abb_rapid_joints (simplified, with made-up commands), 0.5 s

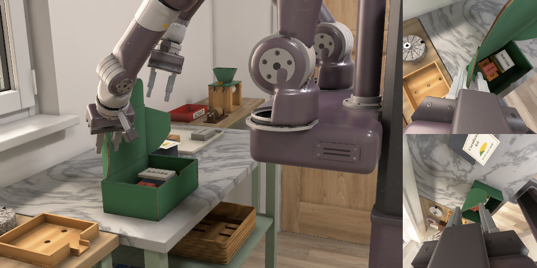R joints 3 36 2 97 27 41 33, 526 -148 253, 14 29 -95, -81 -52 -28, 42. L joints 7 -10 87 65 66 27 -103, 494 146 189, 46 -37 -81, -62 -78 0, 29. Torso joints 776. Base. Camera -186 1024 503, 43 -87 -26, -90 -44 -2
T_ROB_R: MoveAbsJ [3.2,35.5,2.5,97.1,27.3,40.7,32.6], v10, fine, tool0;
T_ROB_R: g_MoveTo 41.9;
T_ROB_L: MoveAbsJ [6.8,-10.3,86.7,64.6,66.2,27.3,-102.7], v10, fine, tool0;
T_ROB_L: g_MoveTo 29.4;
Set_torso [776.1];
Set_base [0.0,0.0,0.0];

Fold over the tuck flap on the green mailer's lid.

T_ROB_R: MoveAbsJ [4.5,35.7,3.3,96.6,44.8,40.0,43.1], v80, fine, tool0;
T_ROB_L: MoveAbsJ [7.2,-10.2,86.9,64.6,67.4,27.8,-104.6], v10, fine, tool0;
T_ROB_L: g_MoveTo 23.4;
Set_base [0.2,0.2,0.0];
